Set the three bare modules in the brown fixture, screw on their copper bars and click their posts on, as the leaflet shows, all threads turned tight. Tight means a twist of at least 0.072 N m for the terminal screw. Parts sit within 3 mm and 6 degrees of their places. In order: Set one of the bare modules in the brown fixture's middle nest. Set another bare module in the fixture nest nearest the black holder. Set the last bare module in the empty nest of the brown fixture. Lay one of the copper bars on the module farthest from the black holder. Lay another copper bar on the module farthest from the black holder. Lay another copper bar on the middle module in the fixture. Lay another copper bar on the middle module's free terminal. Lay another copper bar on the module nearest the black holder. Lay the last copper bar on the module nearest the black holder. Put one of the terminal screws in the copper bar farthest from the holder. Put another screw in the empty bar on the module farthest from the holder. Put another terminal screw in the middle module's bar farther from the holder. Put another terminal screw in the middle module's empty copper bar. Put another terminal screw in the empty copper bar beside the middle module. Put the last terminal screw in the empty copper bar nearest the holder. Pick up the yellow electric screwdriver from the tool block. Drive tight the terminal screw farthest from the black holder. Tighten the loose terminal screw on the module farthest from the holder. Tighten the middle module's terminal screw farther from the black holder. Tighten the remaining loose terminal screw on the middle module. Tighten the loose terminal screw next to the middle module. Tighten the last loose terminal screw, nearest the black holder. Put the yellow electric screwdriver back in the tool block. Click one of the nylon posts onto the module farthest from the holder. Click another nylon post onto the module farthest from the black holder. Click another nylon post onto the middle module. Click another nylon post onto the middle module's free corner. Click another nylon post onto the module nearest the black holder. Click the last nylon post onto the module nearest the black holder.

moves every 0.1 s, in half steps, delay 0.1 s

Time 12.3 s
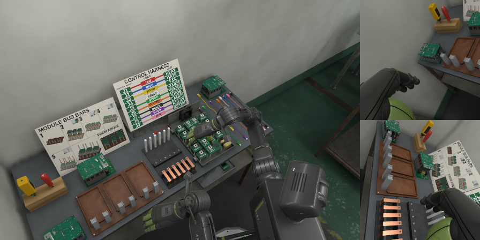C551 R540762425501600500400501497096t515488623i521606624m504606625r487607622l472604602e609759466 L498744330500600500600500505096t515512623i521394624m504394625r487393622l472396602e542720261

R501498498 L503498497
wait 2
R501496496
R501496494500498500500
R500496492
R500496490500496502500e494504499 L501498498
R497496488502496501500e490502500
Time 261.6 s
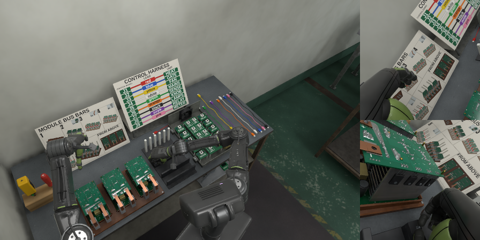C551 R484829436483598503403482517000t518534606i519554607m507543572r490540564l479540557e589762436 L412740397500600500508500400096t515522618i521385619m504385620r487384616l472387596e434717305

Ri501496499m500500497l500501498
Rm500500497r500500497l501501498
Rm500500497r500500497l500501498
R501494496
R501488496m500501498r500501498l500501498
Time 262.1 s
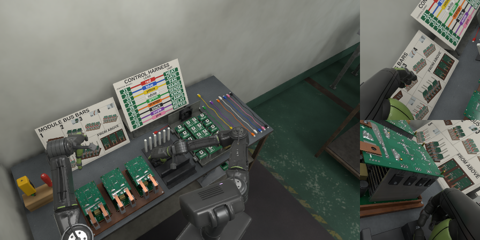C551 R484829436483598503403482517000t517535606i519553608m507543567r490540559l479541554e589762436 L412740396500600500508500400096t515522618i521385619m504385620r487384616l472387596e434717305

R501480496e499486502
R501474496
R501460494t501504498m500500499r499501499
R498440490i500496498
R495430468m499500500r500501500l500499501
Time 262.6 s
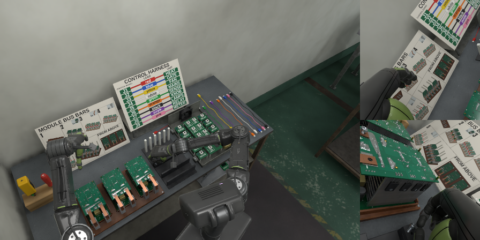C551 R485823436483598503403482517000t518537605i520551607m507544565r490541558l479542552e590759437 L412740397500600500508500400096t515522618i521385619m504385620r487384616l472387596e434717305

R490432439t500502500m500500501r500500501
R486438415t500503499i500498499
R487444404m500501500
R498460406t500503499i500497499m500500499r500501499l500500499
R514480410
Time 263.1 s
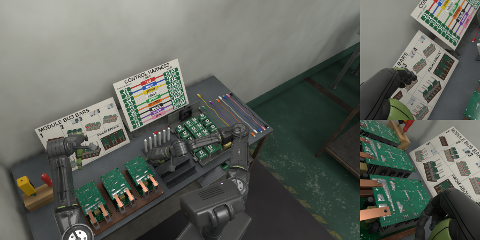C551 R482807419482598503403482517000t518538605i519550607m507544565r490542558l478541553e587756437 L412740396500600500508500400096t515522618i521385619m504385620r487384616l472387596e434717305

R516494437t500501500i500499500m500500501r500501500l501500500e484502502
R508500471t500502500m500500502r500499501l501500501e492500502
Rr500499502l501500502e499496502
Rm500500502r500499502
hold
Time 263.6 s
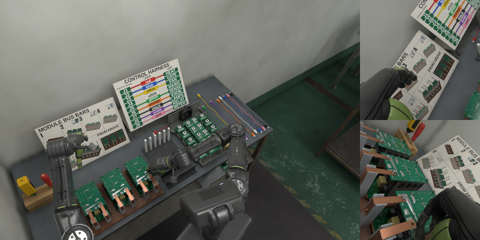C551 R484804406482598503403482517000t517539606i519550607m507544566r490542559l479541553e584756438 L412740396500600500508500400096t515522618i521385619m504385620r487384616l472387596e434717305

hold
R500498500500504500500t500501499i500499499m500500501r500500501l500500501
R501498504500510498500t500497500i499505500m500499503r500500502l500500502
R500498510499518496500t500493501i498511500m500499504
R500498516497526497500t500491501i498513500m500499504r500500502
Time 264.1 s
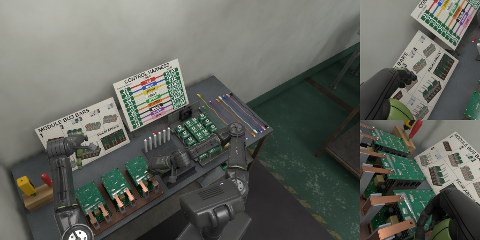C551 R484804408484599503404483522000t517538606i519553607m507544569r490541561l478541556e583756438 L412740396500600500508500400096t515522618i521385619m504385620r487384616l472387596e434717305

R499498521497532497500m500499503r500500502l500500502
R499498523497534495500m499500502
R499498523497536495500m499501502r500500502
R499498523497536495500l500499501
R499498523499536494500r500500502
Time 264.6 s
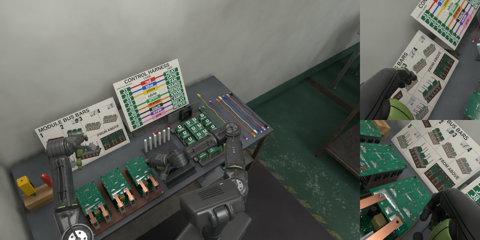C551 R484805414489599504415488551009t517530607i518565607m506543573r490541564l478540558e578757439 L412740396500600500508500400096t515522618i521385619m504385620r487384616l472387596e434717305

R499498523499536494500m500500501r500499501
R499498523497536495500r500499501l501500501e467494502
R499500523497534495500r500499501l501500501
R499508523497532495500
R499520521497530495500
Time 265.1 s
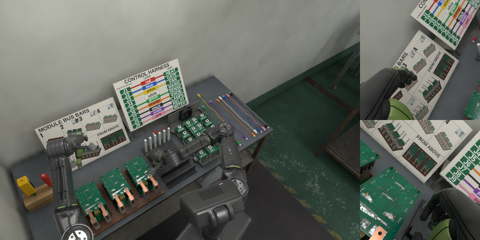C551 R484805421495600504436494576010t517529607i518565608m506543574r490540566l479540559e570757439 L412740396500600500508500400096t515522618i521385619m504385620r487384616l472387596e434717305

R499536513499520496500
R499552504
R502560500500502500500
R502560500
R501558498e495522495
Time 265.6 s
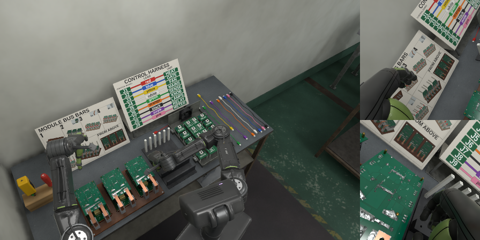C551 R484818424498600503446497584010t517529607i518565608m506543574r490540566l479540559e566762438 L412740396500600500508500400096t515522618i521385619m504385620r487384616l472387596e434717305

R501556498
R501546498
R500532498
R500514498
hold
